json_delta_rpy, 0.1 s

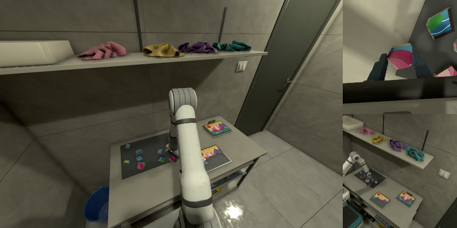R 489 -105 60, 0 1 -100, 92 39 1, 45. Base. Camera 5 115 824, 76 -32 -56, -39 -92 0

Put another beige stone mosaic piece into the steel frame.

{"arm": {"position": {"x": -11.0, "y": -25.7, "z": 0.2}, "rotation": {"roll": -0.3, "pitch": 0.1, "yaw": 5.5}, "grip": 0.37}}
